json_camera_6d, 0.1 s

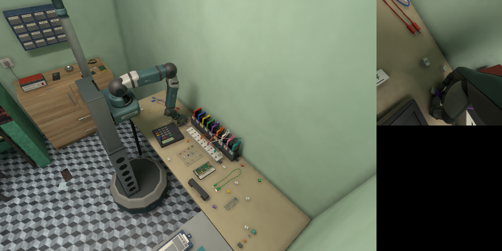R -45 -4 1723, 14 79 60, 74 -49 47, 5, tips 18 30 107, 18 64 108, 5 35 98. Base. Camera 1249, 1 -69 -73
{"arm": {"position": [-0.045, -0.004, 1.723], "rotation": [-0.663, -0.374, 0.649, 0.736, -0.486, 0.471], "gripper": 0.005, "thumb": [0.018, 0.030, 0.107], "index": [0.018, 0.064, 0.108], "middle": [0.005, 0.035, 0.098]}, "base": [0.000, 0.000, 0.000]}

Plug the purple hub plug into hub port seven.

{"arm": {"position": [-0.046, 0.001, 1.729], "rotation": [-0.664, -0.375, 0.648, 0.736, -0.484, 0.474], "gripper": 0.002, "thumb": [0.018, 0.034, 0.107], "index": [0.019, 0.058, 0.108], "middle": [0.006, 0.044, 0.075]}, "base": [0.000, 0.000, 0.000]}
